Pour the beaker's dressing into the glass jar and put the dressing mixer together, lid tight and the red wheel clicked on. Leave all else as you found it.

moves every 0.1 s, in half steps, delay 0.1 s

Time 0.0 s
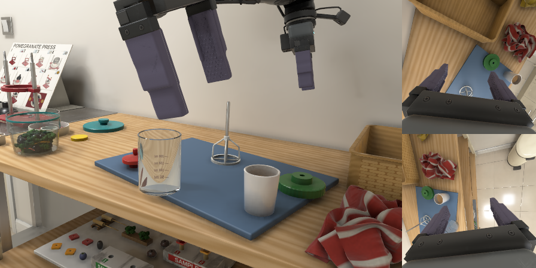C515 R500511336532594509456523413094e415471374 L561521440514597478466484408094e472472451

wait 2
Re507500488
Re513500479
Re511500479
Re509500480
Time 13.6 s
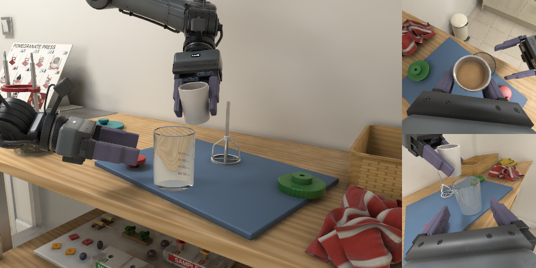C515 R473547403596524517518500402094e360468395 L499531414497578437402511519058e437465494

L502500500502502496500
L506500500506508492500
L508502498511516489500
L512502499513522483500
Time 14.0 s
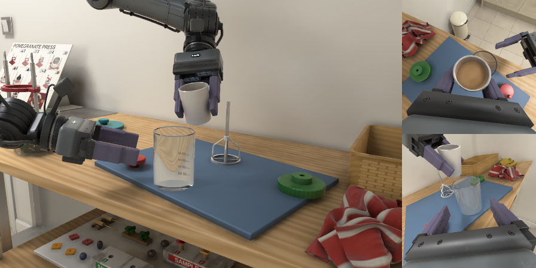C515 R473547403596524517518500402094e360468395 L501532413498581442406517528058e439465494

L512506499515524479500
L510510495517524477500
L511510491515524477500
L509506490513524475500
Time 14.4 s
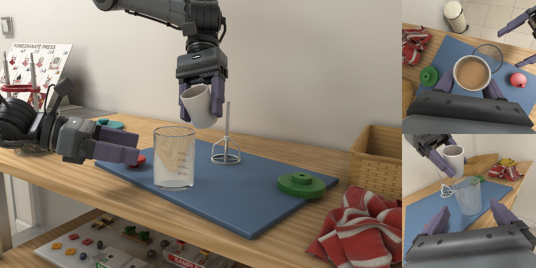C515 R473547403596524517518500402094e360468395 L503534412502587451415527546058e443465496

L509502490513524475500
L507500490513526475500
L507496488509526474500
L507494488507524474500
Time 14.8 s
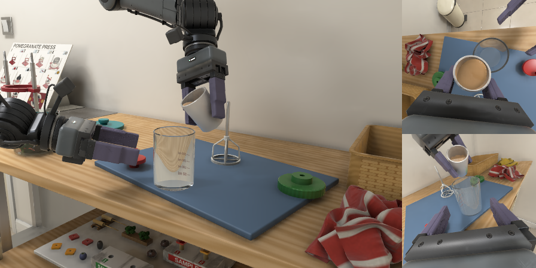C515 R473547403596524517518500402094e360468395 L505534410512590459435539566058e446464501

L505494488507524472500e538490540
L505494488507524472500e546490540
L505494488505524472500
L505494486503524472500
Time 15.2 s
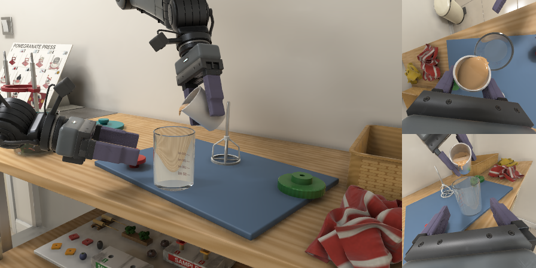C515 R473547404596524517518500402094e360468395 L506533407522589460455546577058e456462508

L503498486501526472500
L501504488501526472500
L499508488499524472500
L497506486497524472500
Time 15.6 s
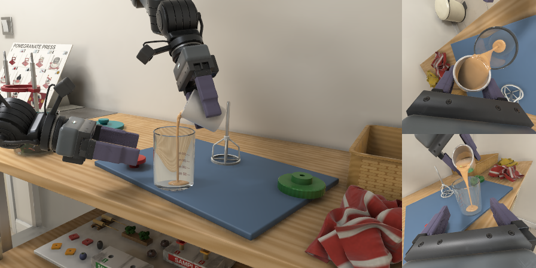C515 R473547403596524517518500402094e360468395 L506534404534582454485553584058e463461512

L497504486497524472500
L495498486495524472500
L493494488495524472500
L493492490493524474500
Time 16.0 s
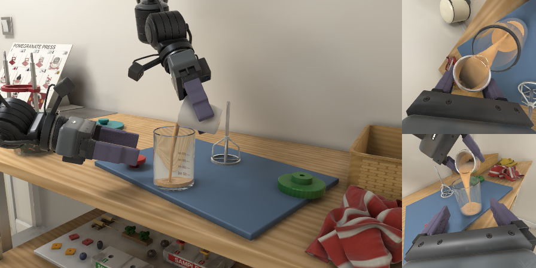C515 R473547404596524517518500402094e360468395 L504533401541572444513556582058e466460513

L491490489491526474500
L491490489491526474500
L489488489489524475500
R500500500 L488488491487524475500
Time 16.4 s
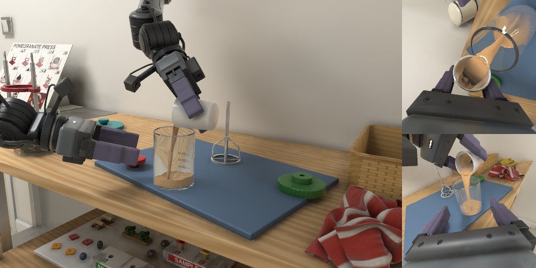C515 R473547403596524517518500402094e360468395 L502531398542559431540557572058e469458515

L486488493487524475500
L486488495485526475500
L484488495483526477500
L486488497483524479500
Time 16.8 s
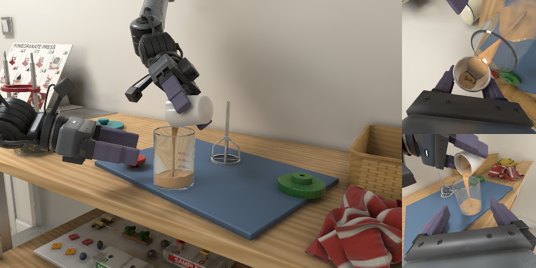C515 R473547404596524517518500402094e360468395 L499529397537544418560555558058e473456517

L486490499483524479500
L486492499483522481500
L488492499487518485500
L492494500490512491500
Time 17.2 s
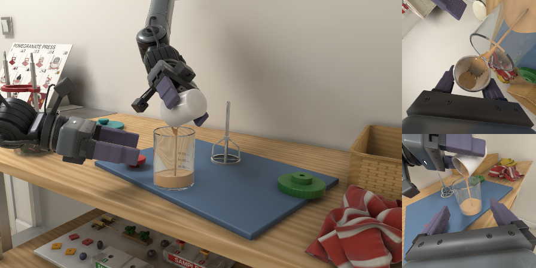C515 R473547404596524517518500402094e360468395 L496526397527528408577551538058e477455518

L498498500496506496500
hold
hold
hold
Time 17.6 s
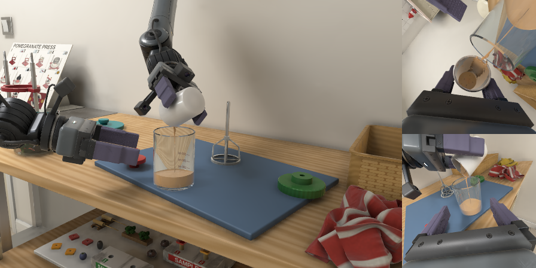C515 R473547404596524517518500402094e360468395 L496526397526527407578551537058e477455518

hold
hold
hold
hold
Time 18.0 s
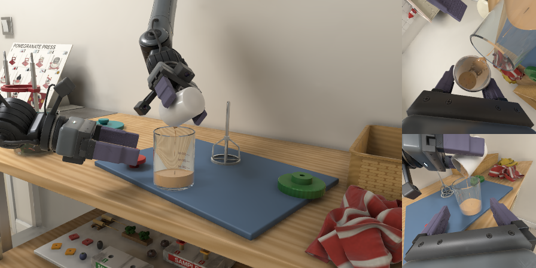C515 R473547404596524517518500402094e360468395 L496526397526527407578551537058e477455518

hold
hold
hold
hold
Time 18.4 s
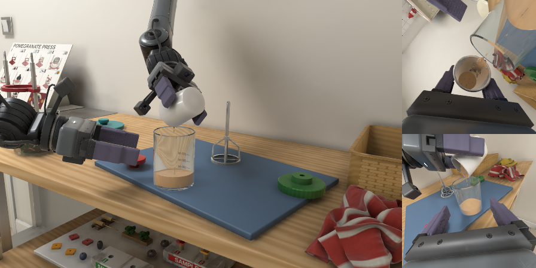C515 R473547404596524517518500402094e360468395 L496526397526527407578551537058e477455518

hold
hold
hold
hold
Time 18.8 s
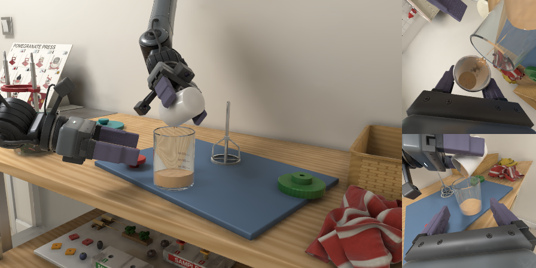C515 R473547404596524517518500402094e360468395 L496526397526527407578551537058e477455518

hold
hold
hold
hold
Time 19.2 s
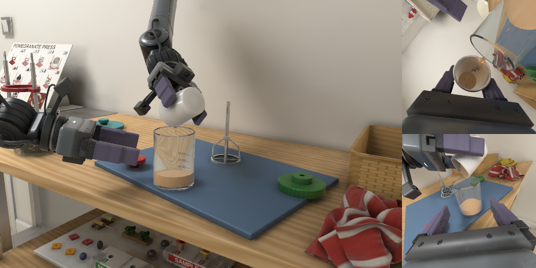C515 R473547404596524517518500402094e360468395 L496526397526527407578551537058e477455518

hold
hold
hold
hold
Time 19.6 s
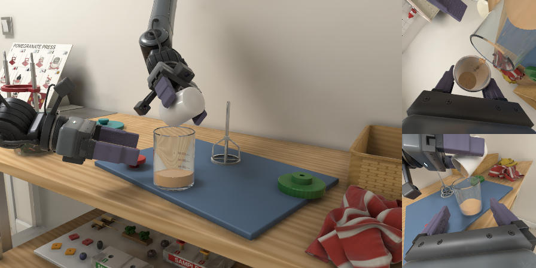C515 R473547404596524517518500402094e360468395 L496526397526527407578551537058e477455518

hold
hold
hold
hold
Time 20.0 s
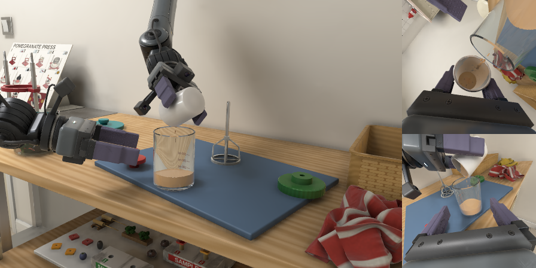C515 R473547404596524517518500402094e360468395 L496526397526527407578551537058e477455518

L506502500506490508500e498500500
L512508501515480517500
L518512501523470525500
L524516505526462535500
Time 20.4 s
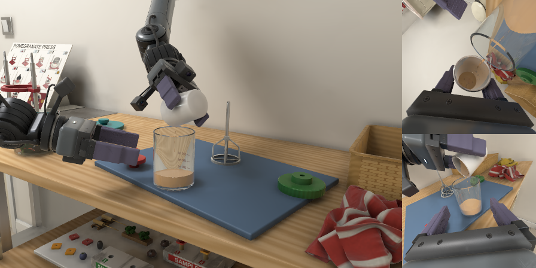C515 R473547404596524517518500402094e360468395 L498528397535540415565555553058e475456518

L524518507526458541500
L523520511524456541500
L521518515520456543500
L519516517516458545500
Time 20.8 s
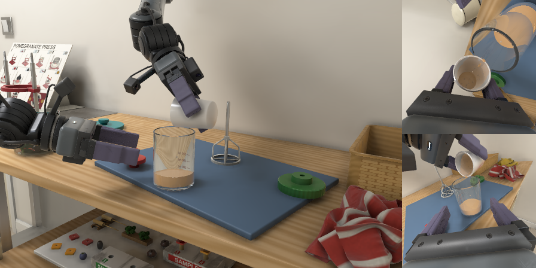C515 R473547403596524517518500402094e360468395 L503532400542566438524558578058e467459514

L517514515510458547500
L520510505500456546500
L525508487488456543500
L532510472478456539500
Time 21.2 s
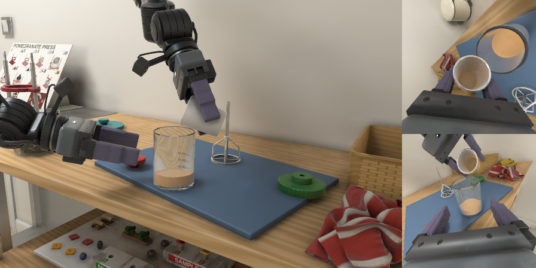C515 R473547404596524517518500402094e360468395 L509535399533580451471558576058e463462509

L534510464472456537500e478522455
L532512462470456536500e481520451
L532514464472454537500e479520445
L532514464472454537500
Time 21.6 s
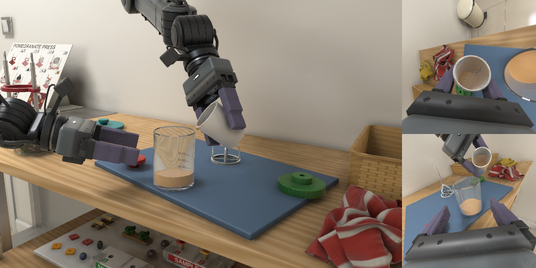C515 R473547404596524517518500402094e360468395 L516539391529578444432558546058e458467498

L532516466472454537500
L532518466472456537500
L532520468472456537500
L532524470472454537500
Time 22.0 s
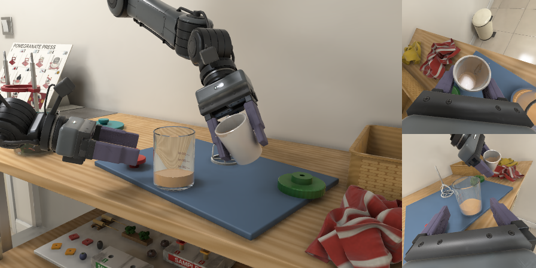C515 R473547404596524517517500402094e360468395 L523543383527573437408539506058e453471483

L528530471472454537500
L523534475472456535500e499506442
L519538481472456535500e501504450
L515540487474460533500
